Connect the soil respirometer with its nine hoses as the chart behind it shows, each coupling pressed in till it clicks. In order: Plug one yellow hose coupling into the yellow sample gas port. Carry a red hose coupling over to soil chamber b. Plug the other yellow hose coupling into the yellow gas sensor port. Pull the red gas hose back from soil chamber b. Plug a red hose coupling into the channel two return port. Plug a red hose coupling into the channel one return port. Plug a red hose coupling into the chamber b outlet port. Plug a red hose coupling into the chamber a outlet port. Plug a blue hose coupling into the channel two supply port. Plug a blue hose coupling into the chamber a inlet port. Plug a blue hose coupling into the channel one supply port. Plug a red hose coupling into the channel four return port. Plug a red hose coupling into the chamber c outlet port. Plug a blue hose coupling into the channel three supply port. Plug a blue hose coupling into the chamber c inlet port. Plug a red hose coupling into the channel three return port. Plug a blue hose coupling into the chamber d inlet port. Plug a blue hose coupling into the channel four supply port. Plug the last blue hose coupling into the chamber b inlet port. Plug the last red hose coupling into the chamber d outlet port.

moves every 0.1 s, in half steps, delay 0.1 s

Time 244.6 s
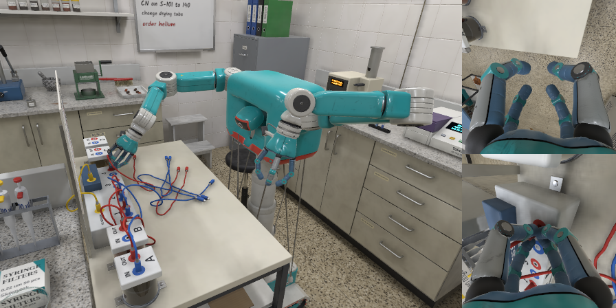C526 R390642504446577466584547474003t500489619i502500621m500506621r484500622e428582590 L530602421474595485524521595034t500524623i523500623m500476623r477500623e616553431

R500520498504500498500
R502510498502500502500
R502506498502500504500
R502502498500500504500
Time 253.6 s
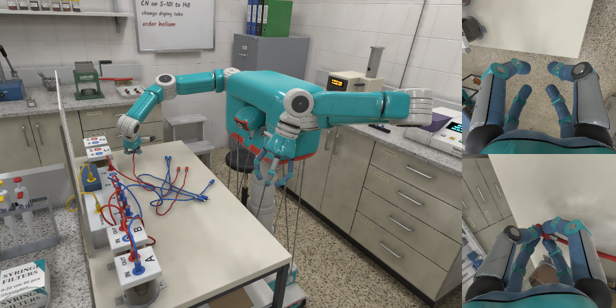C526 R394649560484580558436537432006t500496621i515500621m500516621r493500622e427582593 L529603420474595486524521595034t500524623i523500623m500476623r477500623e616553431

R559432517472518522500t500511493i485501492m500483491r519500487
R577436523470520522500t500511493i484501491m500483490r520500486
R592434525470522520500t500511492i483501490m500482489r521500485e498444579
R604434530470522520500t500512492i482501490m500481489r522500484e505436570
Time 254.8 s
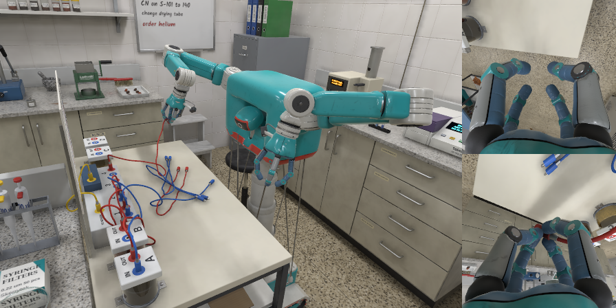C526 R432615565462592510411466470004t500498620i514500621m500515621r493500622e430557628 L529603420474595485524521595034t500524623i523500623m500476623r477500623e616553431

R409492451463522511500t500517486i473501480m500472479r530500473
R394496444463522509500t500518485i473501479m500471478r531500472
R386496441465520508500i472500478r532500471
R384496440463520509500t500519485i471500477m500470477r532500470
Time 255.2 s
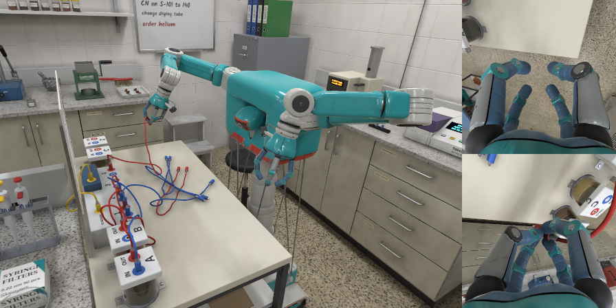C526 R410615554456589492411455496003t500498619i514500621m500515621r494500622e429562630 L529603420474595485524521595034t500524623i523500623m500476623r477500623e616553431

R386496439463520507500t500519484i470500476m500469476r533500469
R390500441463518507500t500520483i469500475m500468475r534500468
R396504444464518504500t500520482i469500473m500467473r534500466
R407512451468514504500i468500472m500466472r535500465e490532467
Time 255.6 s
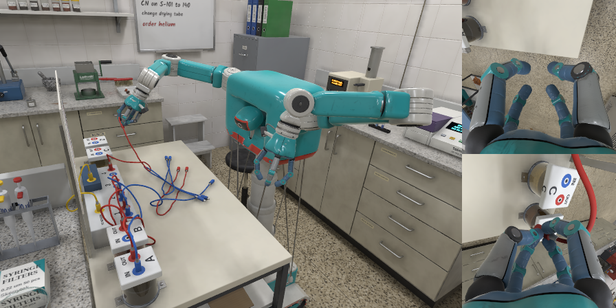C526 R386615542450583476414454521003t500499619i514500621m500515621r494500622e427569625 L529603420474595485524521595034t500524623i523500623m500476623r477500623e616553431

R420522455476510503500t500521481i467500471m500466471r535500464e492528465 Le498506496
R435534462486506502500t500521481i467500470m500465470r536500463
R448542468492502501500t500522480i466500469m500464469r536500461
R465534478t500522479i465500468m500464468r537500460
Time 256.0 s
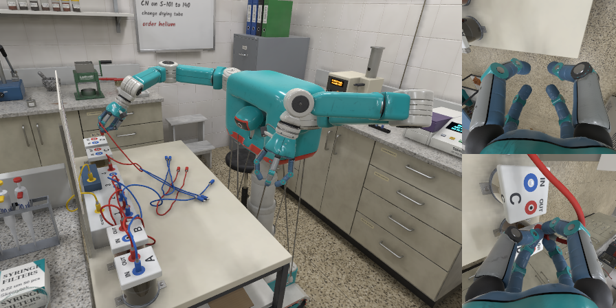C526 R370622534447579470416456531003t500499619i514500621m500515621r494500622e425575617 L529603420474595485524521595034t500524623i523500623m500476623r477500623e616554431

R480524488t500523479i464500467m500463467r538500459
R493510493500500502500t500522480i466500469m500464469r536500462
R500502498t500519484i469500475m500468475r534500468
hold
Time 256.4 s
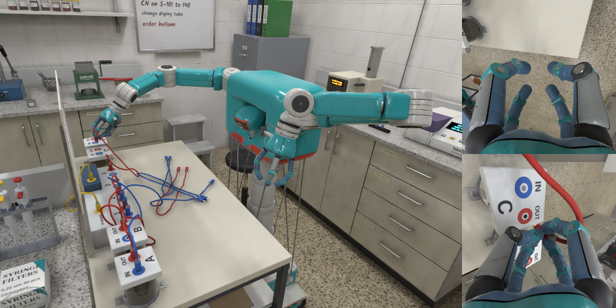C526 R367625532447579469416455531003t500499619i514500621m500515621r494500621e425578614 L529603420474595485524521595034t500524623i523500623m500476623r477500623e616554431

hold
R504506500494504503500
R508514497490508503500
R510520497486512504500
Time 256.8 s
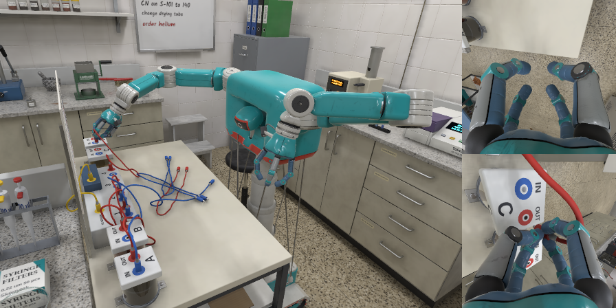C526 R368627532445577468418455535003t500499619i514500621m500515621r494500621e425579615 L529603420474595485524521595034t500524623i523500623m500476623r477500623e616554431

R507518495485512506500
R506518497
R502512500496502502500
R496508502
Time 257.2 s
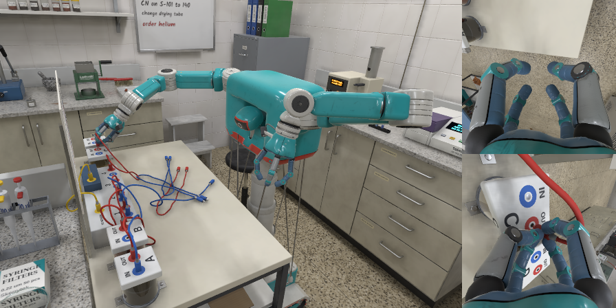C526 R369631531441573466421455542003t500499619i514500621m500515621r494500621e425583616 L529603420474595485524521595034t500524623i523500623m500476623r477500623e616554431

R494508503
R496508502500500496500
R498508500499500494500
R500516500499500494500t500522480i466500469m500464469r537500462
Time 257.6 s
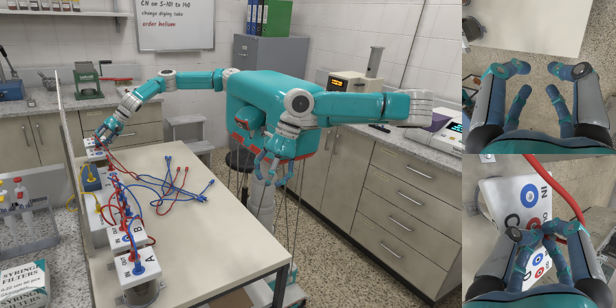C526 R368633531442574466420457543003t500499619i514500621m500515621r494500621e425584615 L529603420474595485524521595034t500524623i523500623m500476623r477500623e616554431

R500526502501500494500t500524477i463500464m500461464r539500456
R500534502501500492500t500526473i461500458m500459458r540500450
R498540502t500526473r540500449
R498540502503500494500e501512494
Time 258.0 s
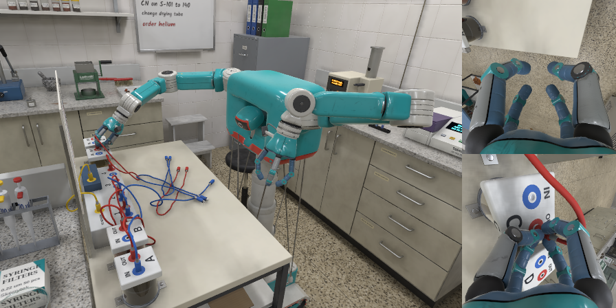C526 R368635531444575465419459543003t500500618i513500621m500516621r494500621e425585615 L530603421474595485524521595034t500524623i523500623m500476623r477500623e616554431

R498528502r540500450e499502490
R500520502504500500500
R500510502502500504500
R500504502502500504500
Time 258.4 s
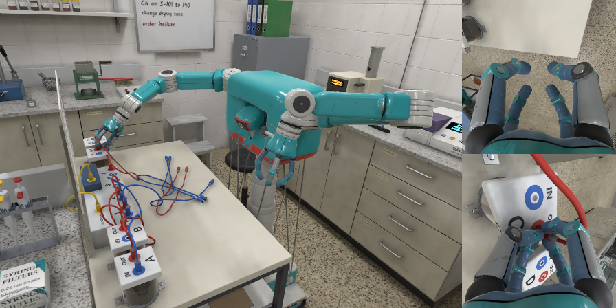C526 R368635531442574465420458543002t500500618i513500621m500516621r494500621e425584615 L530603420474595485524521595034t500524623i523500623m500476623r477500623e616554431

R502502502502500504500m500459457
hold
R500500502
R500500502500500500500
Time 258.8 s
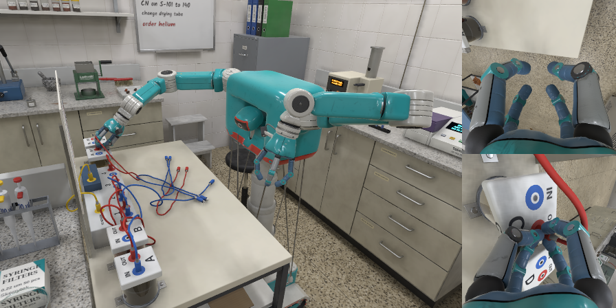C526 R368635531441573466421456542002t500500618i513500621m500516621r494500621e425584615 L529603420474595485524521595034t500524623i523500623m500476623r477500623e616554431

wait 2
R500496502
R500492502t500525474i462500459m500459458r540500451
Rt500516485i468500473m500466472r532500468
Rt500495499i489500493m500487493r508500492
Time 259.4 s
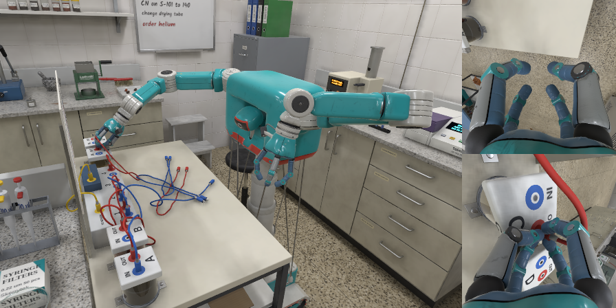C526 R368635531441573466421456542003t500500618i513500621m500516621r494500621e425584615 L529603420474595485524521595034t500524623i523500623m500476623r477500623e616554431

Rt500479504i508500501m500506501r485500501
Rt500477505i511500502m500509502r483500502
R502494500t500482505i512500503m500510502
Ri510500503
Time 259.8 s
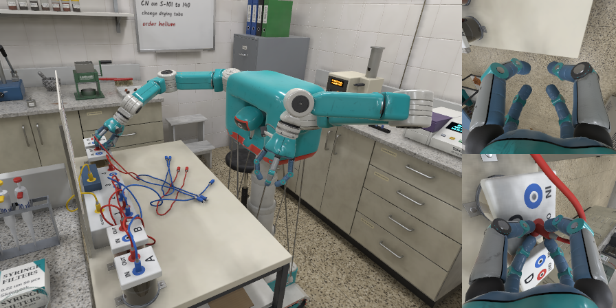C526 R368634531441573466421456543029t500479622i522500622m500522623r481500622e425584616 L529603420474595485524521595034t500524623i523500623m500476623r477500623e616554431

Rt500496501i505500501m500502501r493500502
Rt500496501
R502500500i501500500r493500502
R502496502t500496501m500499500r492500502
R509488505i501500500r492500502
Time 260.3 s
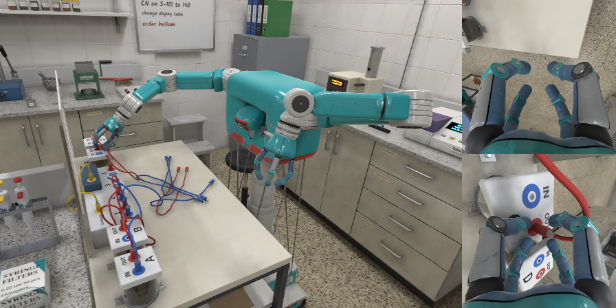C526 R368633531441573466421456543034t500477623i525500623m500525624r479500622e425583616 L529603420474595485524521595034t500524623i523500623m500476623r477500623e616554431

R517476510t500497501i499500500
R532454518t500501500
R546436529r502500500
R559426535i499500500
